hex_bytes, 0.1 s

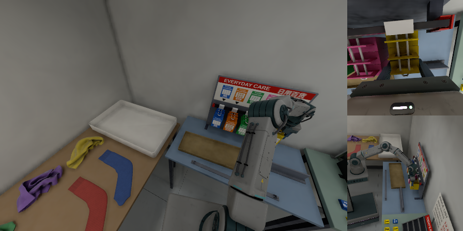R 643 607 479, 4 100 7, 90 0 -43, 65. Base. Camera 817, 0 68 74, 100 0 0

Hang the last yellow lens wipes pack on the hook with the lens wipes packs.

800800800800800800722800800800
